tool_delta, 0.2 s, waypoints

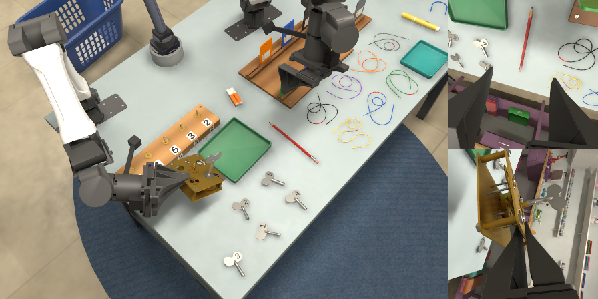R -129 772 415, 97 25 4, 22 -92 33, 6. L 129 733 635, -7 95 -30, 75 25 61, 75. Camera 898, -5 85 53, 100 5 0

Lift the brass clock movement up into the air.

R519525515502505487498 L504454493509498498493
